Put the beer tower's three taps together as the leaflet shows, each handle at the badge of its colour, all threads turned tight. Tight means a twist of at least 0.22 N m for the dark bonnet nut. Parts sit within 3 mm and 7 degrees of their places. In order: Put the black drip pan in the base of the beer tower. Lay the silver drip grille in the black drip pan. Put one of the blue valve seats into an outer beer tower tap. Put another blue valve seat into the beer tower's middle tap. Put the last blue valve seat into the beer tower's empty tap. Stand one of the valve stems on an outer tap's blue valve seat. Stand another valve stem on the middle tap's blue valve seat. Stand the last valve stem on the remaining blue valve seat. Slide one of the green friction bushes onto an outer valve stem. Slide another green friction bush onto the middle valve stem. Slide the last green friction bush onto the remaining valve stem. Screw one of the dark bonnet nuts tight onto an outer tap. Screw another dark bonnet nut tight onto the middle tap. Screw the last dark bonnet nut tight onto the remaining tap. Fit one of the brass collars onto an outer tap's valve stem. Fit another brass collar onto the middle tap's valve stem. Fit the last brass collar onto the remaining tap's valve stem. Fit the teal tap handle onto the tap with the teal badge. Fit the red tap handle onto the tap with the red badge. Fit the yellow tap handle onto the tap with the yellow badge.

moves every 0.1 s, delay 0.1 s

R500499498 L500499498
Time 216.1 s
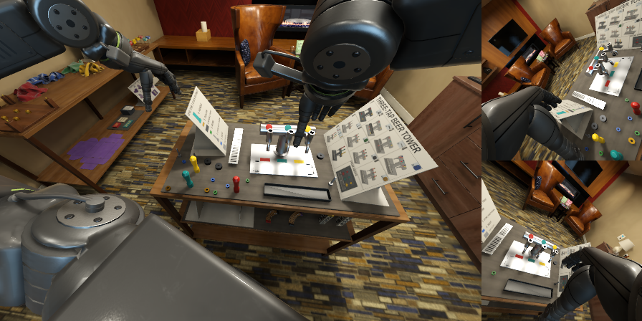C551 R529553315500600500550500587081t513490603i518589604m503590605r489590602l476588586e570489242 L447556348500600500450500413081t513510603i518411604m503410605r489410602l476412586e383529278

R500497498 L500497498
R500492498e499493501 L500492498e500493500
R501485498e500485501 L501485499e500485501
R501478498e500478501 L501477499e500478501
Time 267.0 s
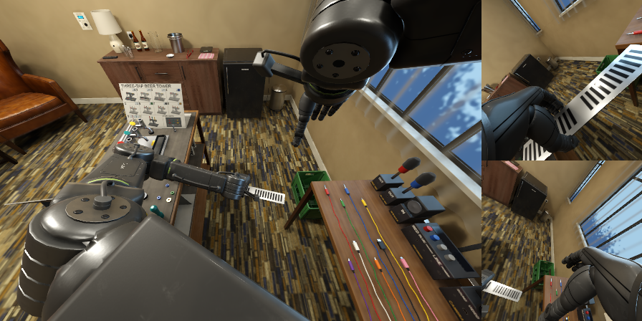C551 R529553315500600500550500587081t513490603i518589604m503590605r489590602l476588586e570489243 L501655337500600500471500404037t513489604i518438606m504441606r489436602l477444592e422589322

B526490538
B530488543
B533487548
L501499499 B536486553
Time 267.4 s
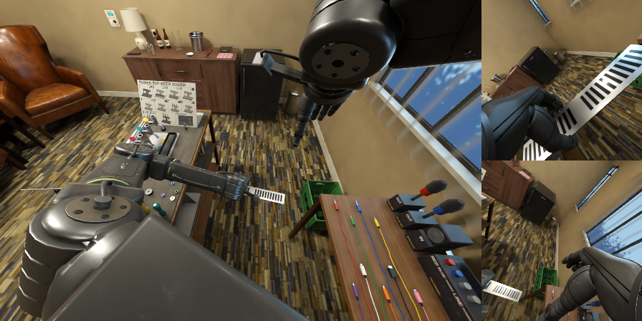C550 R529553315500600500550500587081t513490603i518589604m503590605r489590602l476588586e570489243 L501655337500600500471500404037t513489604i518438606m504441606r489436602l477444592e422589322

B539485557
B542484561
B545484565
B548483569
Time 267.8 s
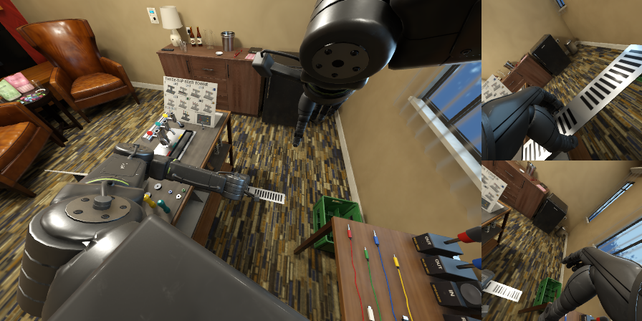C550 R529553315500600500550500587081t513490603i518589604m503590605r489590602l476588586e569489243 L501655337500600500471500404037t513489604i518438606m504441606r489436602l477444592e421589322

B550482573
Lt499492499r501502499l499500500 B552481576
B554481578
B556480580
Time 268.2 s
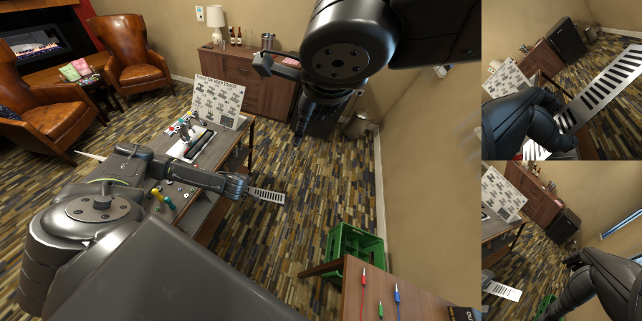C550 R529553315500600500550500587081t513490603i518589604m503590605r489590602l476588586e569489243 L501655337500600500471500404037t513489604i518438606m504441606r490437602l477444592e421589322

B557480582
B558480583
B559479584
Lr500501500 B559479585
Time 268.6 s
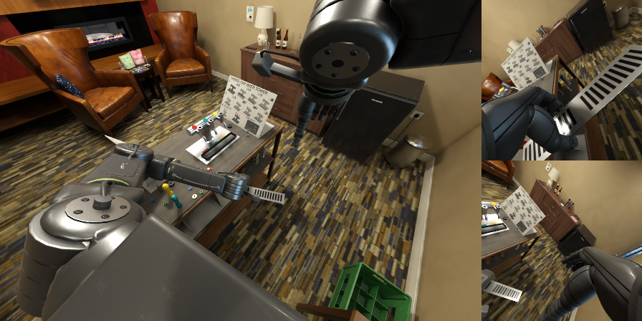C551 R529553315500600500550500587081t513490603i518589604m503590605r489590602l476588586e569489243 L501655337500600500471500404037t513489604i518438606m504441606r490437602l477444592e421589322

B559479586
B559479585
B559479585
B559480584
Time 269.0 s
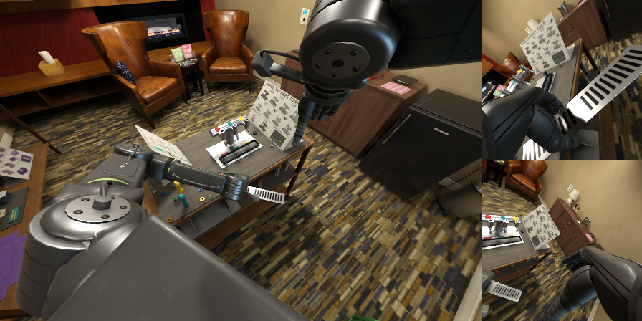C551 R529553315500600500550500587081t513490603i518589604m503590605r489590602l476588586e569489243 L501655337500600500471500404037t513489604i518438606m504441606r490436602l477444592e421589322

B558480583
B556480581
B554481579
B553481576
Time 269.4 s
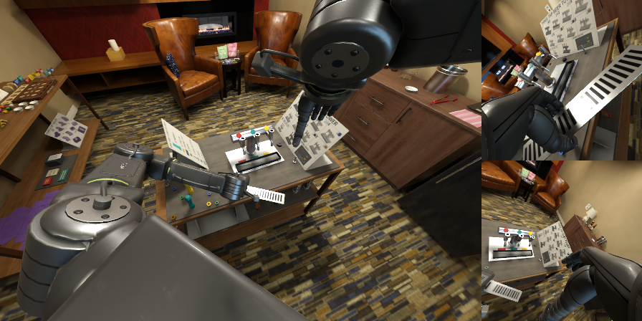C551 R528553315500600500550501587081t513490603i518589604m503590605r489590602l476588586e569488242 L500655337500600500471500404037t513489604i518438606m504441606r490436602l477444592e420589321

B551482573
B549482570
B546483567
B543484563
